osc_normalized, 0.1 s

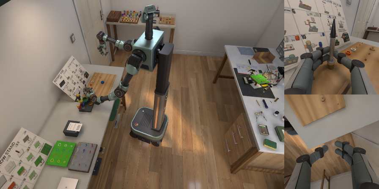R 649 -150 211, 0 0 -100, 100 -10 0, 17, tips 0 -18 146, 12 16 147, -12 16 147. L 633 286 59, 86 -49 -11, -50 -87 0, 5, tips 0 12 145, 12 -10 146, -12 -11 146. Base. Camera -392 1206 1384, 26 -61 -75, -92 -39 0

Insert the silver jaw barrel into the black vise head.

[0.000, 0.000, 0.000, 0.000, 0.000, 0.000, 0.72, 0.000, 0.000, 0.000, 0.000, 0.000, 0.000, 0.000, 0.000, 0.000, 0.000, 0.000, 0.000, 0.000, 0.000, 0.000, 1.00, 0.000, 0.000, 0.000, 0.000, 0.000, 0.000, 0.000, 0.000, 0.000, 0.000, 0.000, 0.000]
